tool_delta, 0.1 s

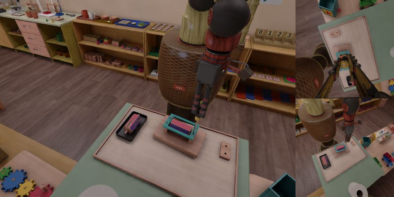R 178 378 393, 0 100 0, -65 0 -76, 24. Camera 1312, 0 65 76, 100 0 0

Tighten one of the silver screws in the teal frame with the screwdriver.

R500500504499500501491
